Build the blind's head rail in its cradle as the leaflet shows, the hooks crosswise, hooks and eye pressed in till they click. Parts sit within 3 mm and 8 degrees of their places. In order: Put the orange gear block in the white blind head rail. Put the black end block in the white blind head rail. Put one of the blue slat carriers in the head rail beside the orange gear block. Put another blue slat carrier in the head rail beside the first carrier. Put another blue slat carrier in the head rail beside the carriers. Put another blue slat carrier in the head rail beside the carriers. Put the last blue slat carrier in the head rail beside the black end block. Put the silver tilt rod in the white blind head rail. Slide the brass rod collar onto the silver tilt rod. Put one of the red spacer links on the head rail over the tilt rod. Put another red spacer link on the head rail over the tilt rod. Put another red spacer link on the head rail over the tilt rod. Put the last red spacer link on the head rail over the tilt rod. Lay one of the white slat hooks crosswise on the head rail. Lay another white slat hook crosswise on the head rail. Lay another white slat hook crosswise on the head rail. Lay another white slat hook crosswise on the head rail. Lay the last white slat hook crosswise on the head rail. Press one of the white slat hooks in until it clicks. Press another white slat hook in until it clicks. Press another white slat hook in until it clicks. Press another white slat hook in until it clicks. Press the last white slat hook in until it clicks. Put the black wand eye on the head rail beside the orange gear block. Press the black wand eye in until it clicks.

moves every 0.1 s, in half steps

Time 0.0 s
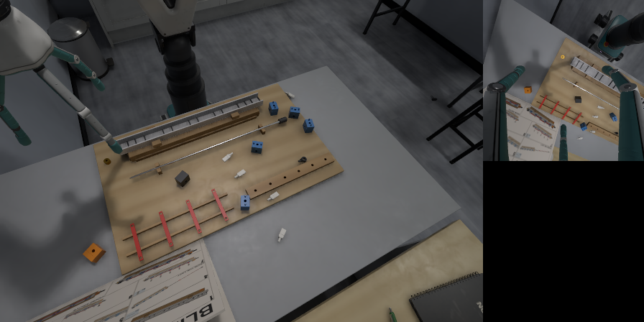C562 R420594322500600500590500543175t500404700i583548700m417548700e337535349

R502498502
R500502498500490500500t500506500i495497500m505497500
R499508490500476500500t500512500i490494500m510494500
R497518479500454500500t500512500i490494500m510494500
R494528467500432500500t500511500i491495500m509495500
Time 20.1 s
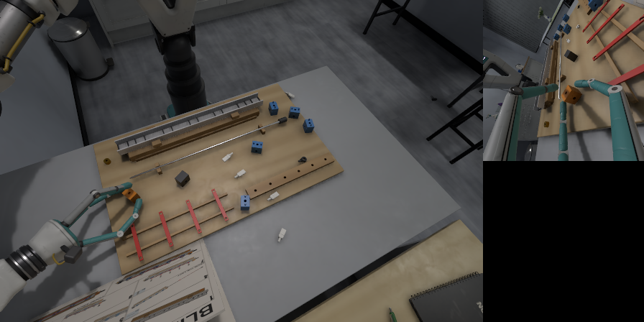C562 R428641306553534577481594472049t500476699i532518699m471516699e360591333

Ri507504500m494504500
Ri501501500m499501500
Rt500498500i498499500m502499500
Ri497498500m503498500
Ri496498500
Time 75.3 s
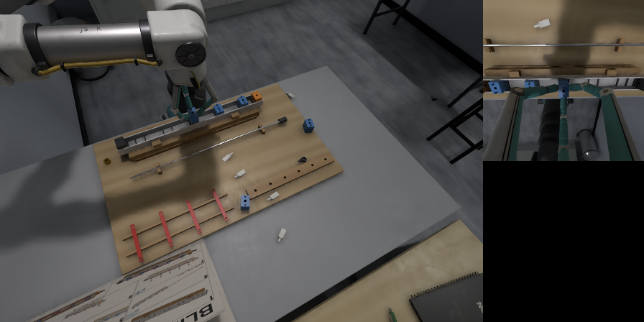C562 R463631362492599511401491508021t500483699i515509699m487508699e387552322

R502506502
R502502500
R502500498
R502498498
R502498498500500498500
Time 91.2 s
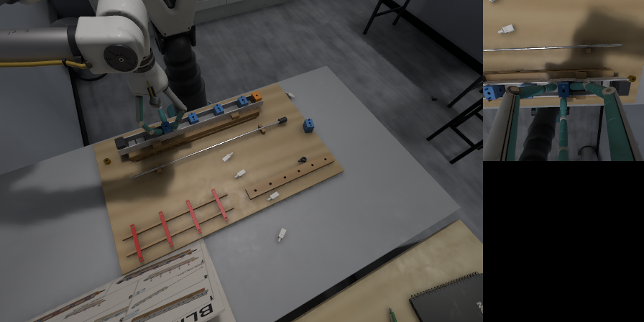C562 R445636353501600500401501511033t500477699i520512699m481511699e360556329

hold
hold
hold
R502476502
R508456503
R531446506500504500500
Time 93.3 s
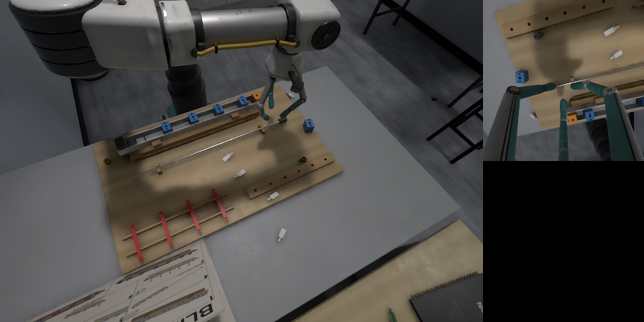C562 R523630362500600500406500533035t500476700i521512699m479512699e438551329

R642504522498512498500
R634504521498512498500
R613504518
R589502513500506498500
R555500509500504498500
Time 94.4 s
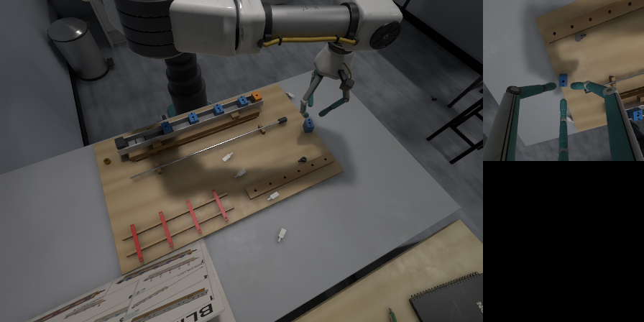C562 R549631365500600500408500540035t500476700i521512699m479512699e462554343

R502544488
R503548490500498500500
R503546494
R502542498
R500528500
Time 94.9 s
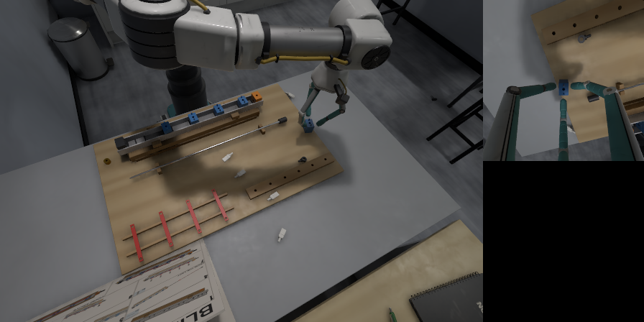C562 R549640363500600500408500539035t500476700i521512699m479512699e462559343

hold
hold
hold
hold
Rt500505500i496498500m504498500
hold
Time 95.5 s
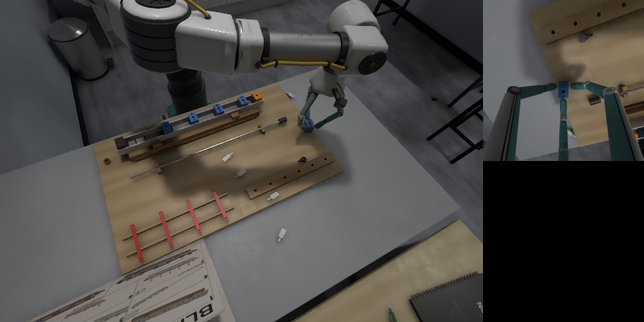C562 R549642363500600500408500539031t500478700i519511699m481511699e462560343

Rt500505500i496498500m504498500
Rt500505500i496498500m504498500
Rt500505500i496498500m504498500
Rt500501500i499499500m501499500
Rt500505498i494496498m506496498
Rt500509496i489493495m511493495
Rt500512496i486491495m514492495
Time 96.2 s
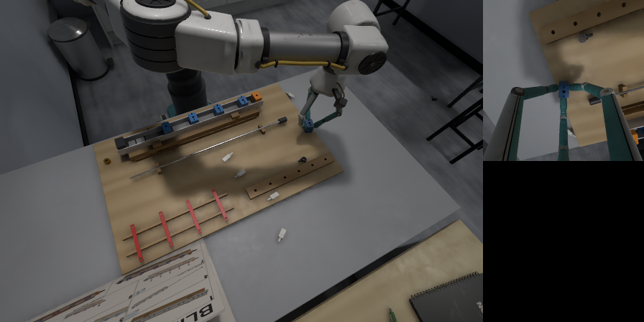C562 R549642363500600500408500539023t500483699i516510699m485509699e462560343

Ri486491495
R500488502t500510497m512493496
R498466502
R482450500
R452444494500496502500
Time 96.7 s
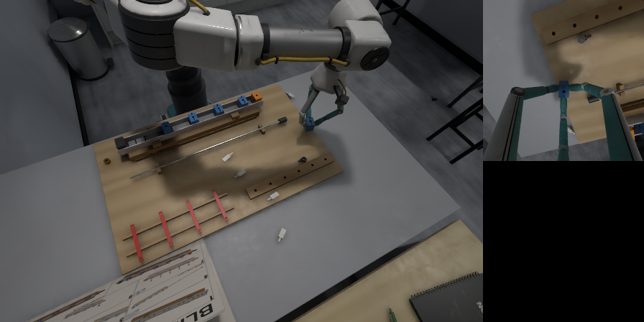C562 R549639363500600500408500539021t500484699i515509699m486509699e462558343

R419450488502494502500
R389458482504490502500
R370466477506490503500e388476431
R360472476506490503500
R356476478506490503500
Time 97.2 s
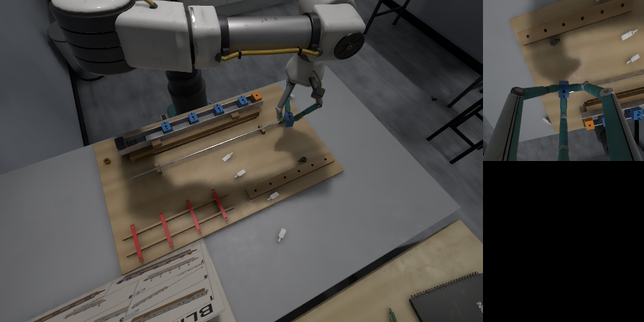C562 R528631360500600502406499534021t500484699i515509699m486509699e444553331

R356480478506488503500
R358482478506488503500
R358486478505488505500
R358486478505490505500
R358486478505490505500
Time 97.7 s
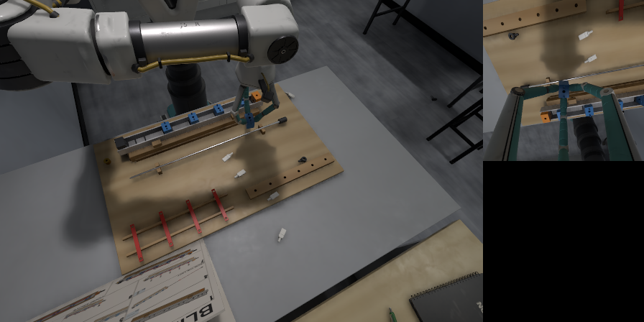C562 R500628355498600505404497526021t500484699i515509699m486509699e417552322

R358486478506490503500
R358486478506488503500e353500496
R358488478506488503500
R358486478505488505500
R358488478506488503500
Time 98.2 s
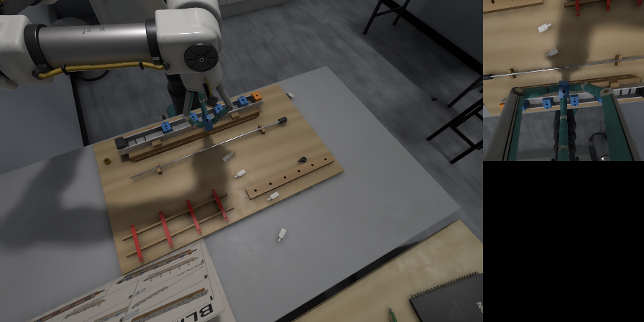C562 R472626351497600509402495519021t500484699i515509699m486509699e388552322

R358490478506490503500
R358492478506490503500i487490495m512494496
R358496478506490503500
R362498478506488503500
R368502479506490503500e362516567
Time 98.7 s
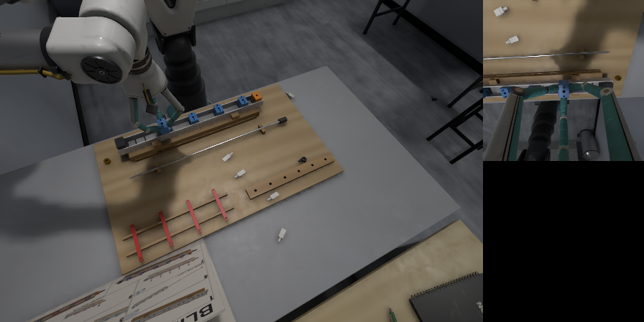C562 R443625346496599512401494512021t500484699i516509699m486509699e358556330

R391510484506492503500
R425522490504494502500
R458526495
R482520500
hold
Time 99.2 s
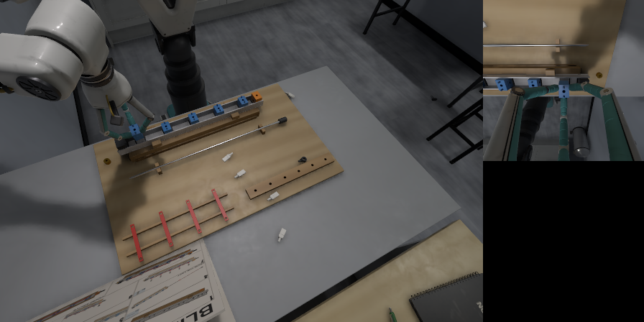C562 R428628344494599515401493507021t500484699i516509699m486509699e344558338

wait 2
R502498502
hold
R502500502
R504504502500502502500
R504508502499502504500m511492496
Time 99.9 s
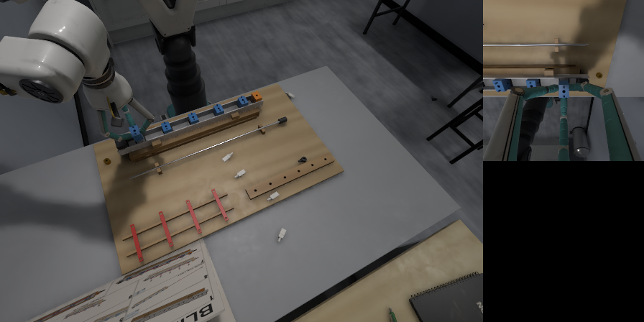C562 R428629344494599515401492508021t500484699i516509699m486509699e344559338

R504512502
R504510502
R502506502
hold
R502500500
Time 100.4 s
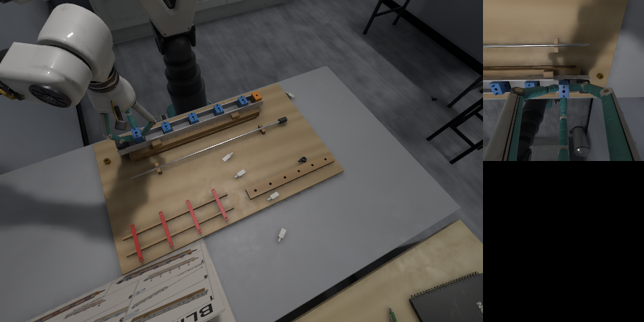C562 R428631344492599515401491508021t500484699i516509699m486508699e345559337

R502498498
R502498498500500498500
R502498498499500496500
R498500502497502492500
R493502505494502485500
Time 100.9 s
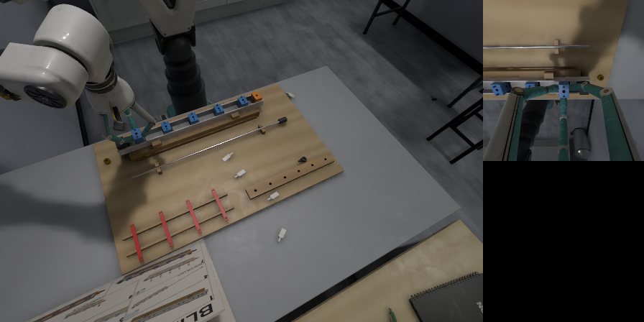C562 R428631343495599514401494509021t500484699i516509699m486509699e344559338

R489504507491502479500
R489506509489502474500
R489508509489500474500
R491508507491500479500
R493508505494500485500
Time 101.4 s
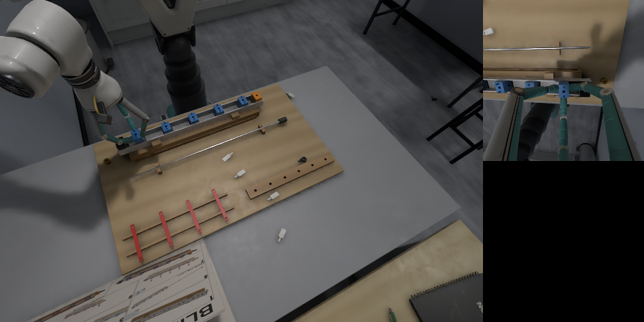C562 R427633344510599507401510509021t500484699i516509699m486508699e333562347

R496508503
R498506502501500496500
R500504502500500498500
R500500502
R500498502
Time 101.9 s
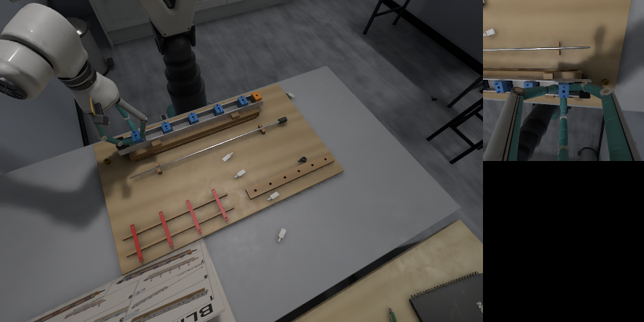C562 R426634344513599507401513509021t500484699i516509699m486508699e329563351

R498498502t501509497i486491494m512494496
R500498502500500502500
R502498502498500504500
R506500503495500509500
R509502505492500515500
